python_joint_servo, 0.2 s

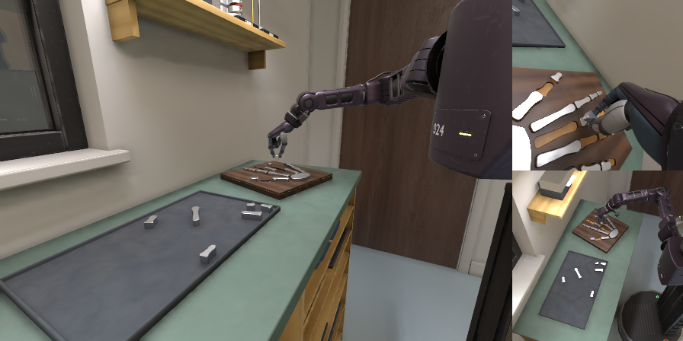R joints 110 101 -117 106 77 -48 12, 404 -460 90, 0 0 -100, 100 -4 0, 1, tips 14 30 105, 14 49 106, 5 37 58, -8 35 52, -18 34 47. Torso joints 630. Base. Camera 331 377 260, 17 -95 -26, -99 -17 -2
arm.servo_j([1.916, 1.756, -2.036, 1.857, 1.339, -0.833, 0.218])
arm.gripper.move(0.001)
arm.move_thumb(0.014, 0.030, 0.105)
arm.move_index(0.014, 0.049, 0.106)
arm.move_middle(0.005, 0.037, 0.058)
arm.move_ring(-0.008, 0.035, 0.052)
arm.move_little(-0.018, 0.034, 0.047)
torso.move(0.630)
base.move(0.000, 0.000, 0.000)

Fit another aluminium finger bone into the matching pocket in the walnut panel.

arm.servo_j([1.915, 1.757, -2.042, 1.835, 1.360, -0.820, 0.191])
arm.gripper.move(0.000)
arm.move_thumb(0.014, 0.034, 0.104)
arm.move_index(0.014, 0.045, 0.105)
arm.move_middle(0.005, 0.037, 0.059)
arm.move_ring(-0.008, 0.035, 0.051)
arm.move_little(-0.018, 0.033, 0.047)
base.move(-0.012, -0.027, 0.046)
